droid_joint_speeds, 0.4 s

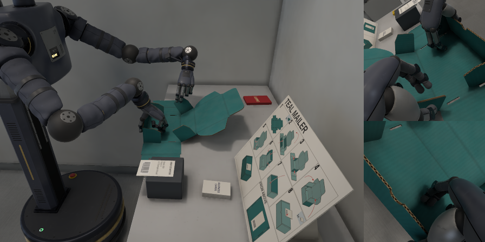R joints 50 31 -72 103 39 -76 47, 484 -67 776, -22 -8 -97, 91 34 -23, 67, tips 16 3 124, 23 85 125, 6 86 125, -10 40 65, -21 40 59. L joints 54 15 -32 51 77 -94 -69, 595 115 839, -17 -8 -98, 0 100 -8, 26, tips 15 -26 124, 24 -68 125, 6 -68 125, -10 -40 66, -21 -39 60. Torso joints 670. Base. Camera 663 -1011 1380, -4 86 -51, 100 4 -1

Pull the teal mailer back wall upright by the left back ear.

[0.00, 0.00, 0.00, 0.00, 0.00, 0.00, 0.00, 0.32, 0.000, 0.000, 0.000, 0.000, 0.000, 0.000, 0.000, 0.000, 0.000, 0.000, 0.000, 0.000, 0.000, 0.000, 0.000, -0.08, -0.02, -0.01, -0.06, -0.03, 0.08, -0.09, 0.77, 0.001, -0.001, 0.000, -0.001, -0.002, 0.000, 0.000, 0.000, 0.000, 0.000, 0.000, -0.005, -0.002, 0.000, 0.000, 0.000, 0.000, 0.000, 0.000]
